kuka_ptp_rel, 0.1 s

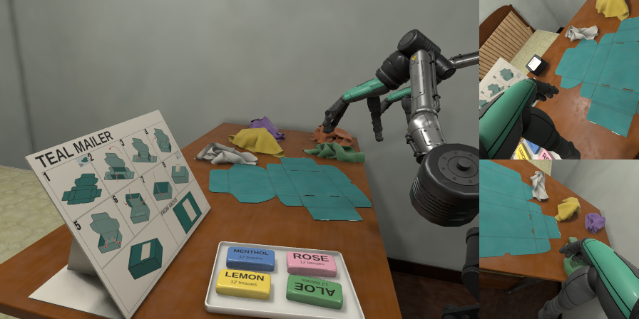R joints -7 111 18 137 71 -57 65, 433 -244 211, 0 0 -100, 100 0 0, 96, tips 15 -12 123, 21 106 124, 4 106 125, -13 107 122, -28 104 102. L joints 58 49 -32 134 51 -107 54, 442 171 252, 0 0 -100, -100 0 0, 96, tips 15 12 123, 21 -106 124, 4 -106 125, -13 -107 122, -28 -104 102. Torso joints 235. Base. Camera 222 975 434, 53 -78 -32, -81 -58 5

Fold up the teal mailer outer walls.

R: PTP_REL {A1 -0.01, A2 -0.30, A3 -0.28, A4 -0.34, A5 -0.01, A6 0.18, A7 -0.48}
L: PTP_REL {A1 0.43, A2 -0.51, A3 -0.55, A4 -0.36, A5 -0.33, A6 -0.24, A7 0.03}
SET_base({forward 2.4, left -3.7, turn_left 0.48})
